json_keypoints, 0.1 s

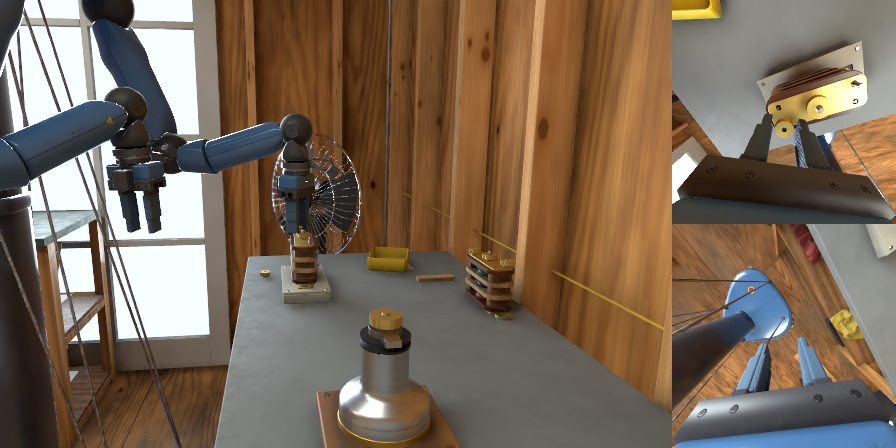R 197 -89 1033, 6 6 -100, 90 -43 3, 38. L 505 69 991, 0 0 -100, -52 -86 0, 33. Base. Camera 441 -1072 1227, 13 97 -20, 99 -14 0
{"right": {"points": [190.3, -96.4, 1152.9, 171.0, -76.6, 1032.5, 223.7, -101.8, 1034.1]}, "left": {"points": [504.8, 69.4, 1110.8, 491.0, 46.4, 990.8, 518.7, 92.1, 990.8]}, "base": [0.0, 0.0, 0.000]}

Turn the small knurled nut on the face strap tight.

{"right": {"points": [190.4, -96.3, 1152.9, 171.0, -76.5, 1032.6, 223.7, -101.8, 1034.1]}, "left": {"points": [504.7, 69.6, 1111.7, 494.6, 52.6, 991.7, 515.1, 86.2, 991.6]}, "base": [-0.2, 0.2, 0.000]}
